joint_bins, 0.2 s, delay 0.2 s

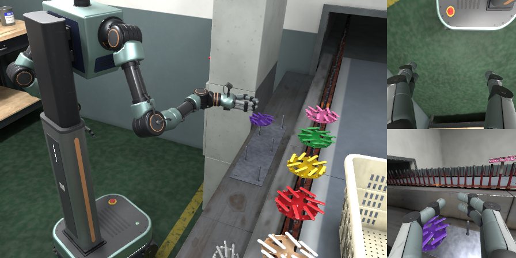R joints -13 29 108 121 60 -3, 497 -547 1036, 62 -78 -1, -78 -62 0, 22, tips 0 -20 146, 12 19 146, -12 19 146. L joints -46 8 94 1 -42 4, 99 301 620, 10 7 -99, -99 3 -10, 126, tips 0 75 146, 12 -74 147, -12 -74 147. Torso joints 778. Base. Camera -669 -1292 1714, 62 59 -52, 70 -72 3

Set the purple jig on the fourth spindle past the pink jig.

133 110 122 112 124 126 45 128 128 128 128 128 128 128 128 128 128 128 128 128 128 128 255 128 128 128 128 128 128 128 128 128 128 128 128 128
